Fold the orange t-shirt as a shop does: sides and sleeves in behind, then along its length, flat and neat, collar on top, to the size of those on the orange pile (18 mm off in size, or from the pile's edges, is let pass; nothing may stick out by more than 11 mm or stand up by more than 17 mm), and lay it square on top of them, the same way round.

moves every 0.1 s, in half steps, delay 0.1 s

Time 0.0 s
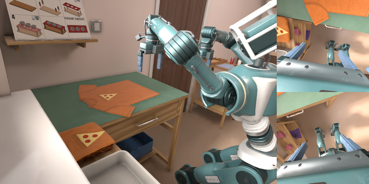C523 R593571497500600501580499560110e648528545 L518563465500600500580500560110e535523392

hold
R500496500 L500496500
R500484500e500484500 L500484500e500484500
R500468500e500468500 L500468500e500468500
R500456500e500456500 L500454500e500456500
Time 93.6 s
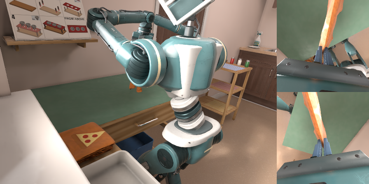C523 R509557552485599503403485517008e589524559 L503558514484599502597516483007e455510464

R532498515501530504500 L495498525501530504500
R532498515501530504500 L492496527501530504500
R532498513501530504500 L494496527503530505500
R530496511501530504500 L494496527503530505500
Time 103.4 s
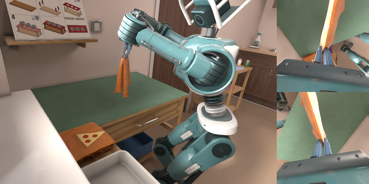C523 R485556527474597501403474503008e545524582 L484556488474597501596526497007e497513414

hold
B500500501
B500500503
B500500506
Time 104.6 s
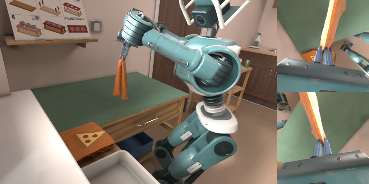C523 R481556519474597499404474496008e536524578 L482556480474596499596526504007e501513407

B500500517
B500500518
B500500518
B500500518
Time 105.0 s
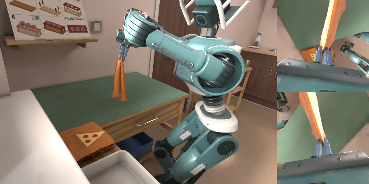C523 R478556514474597498404474491008e530524575 L482556475474596497596526509007e503513403

B500500518
B500500518
B500500518
B500500517
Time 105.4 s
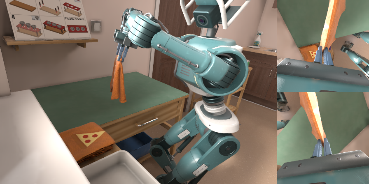C523 R475556507474597496404474486008e524524572 L481556469474596496595526514007e507513398

B500500516
B500500515
B500500515
B500500514
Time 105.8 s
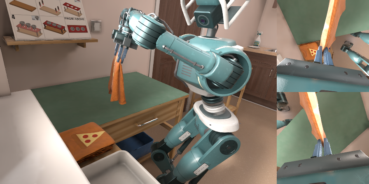C523 R473556502474597495405474481008e519524569 L481556464474596495595526519007e510513394

B500500512
B500500511
B500500510
B500500508
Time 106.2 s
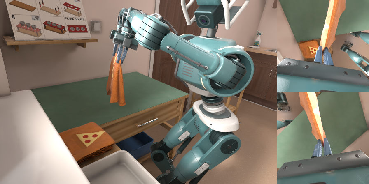C523 R472556497475597494406474478008e515524566 L481556460475596494594526522007e512513391

B500500506
B500500504
B500500503
hold
